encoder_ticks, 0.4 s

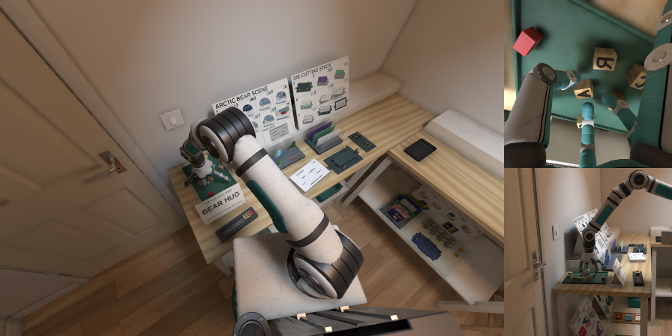R joints -37 57 85 -11 39 49, 560 336 853, 7 -10 -99, 100 -5 8, 40, tips 0 -28 146, 110 -36 132, 16 23 146, -16 23 147, -112 -36 130. Torso joints 768. Base. Camera 14 180 1702, 56 -8 -83, -13 -99 0
1630,2693,3013,1921,2490,2602,40,0,-28,146,110,-36,132,16,23,146,-16,23,147,-112,-36,130,768,0,0,2048

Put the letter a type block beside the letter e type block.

1633,2660,3021,1935,2520,2670,41,0,-28,146,114,-37,128,17,23,146,-17,24,147,-112,-36,129,768,0,0,2048
